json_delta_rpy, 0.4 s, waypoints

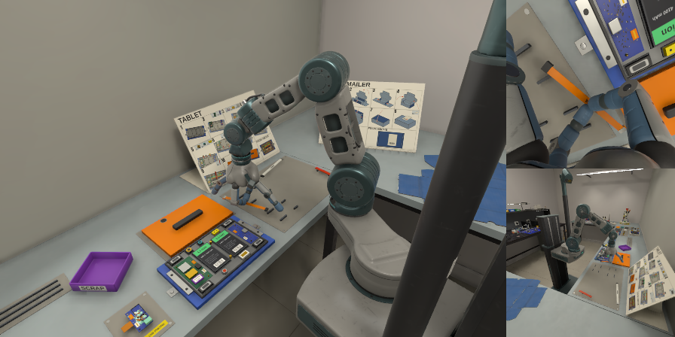R 513 55 865, 1 0 -100, 92 40 0, 160, tips 0 -127 135, 8 0 143, 0 117 142, -8 0 143. Base. Camera -138 514 1473, 68 -52 -52, -63 -78 -4

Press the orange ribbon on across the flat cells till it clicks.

{"arm": {"position": {"x": -48.1, "y": 106.4, "z": -0.3}, "rotation": {"roll": 0.4, "pitch": 0.4, "yaw": 35.6}, "thumb": {"thumb_x": 0.0, "thumb_y": 0.7, "thumb_z": -0.3}, "index": {"index_x": -2.8, "index_y": 0.0, "index_z": -1.9}, "middle": {"middle_x": 0.0, "middle_y": 1.4, "middle_z": -1.2}, "ring": {"ring_x": 2.4, "ring_y": 0.0, "ring_z": -1.5}}}
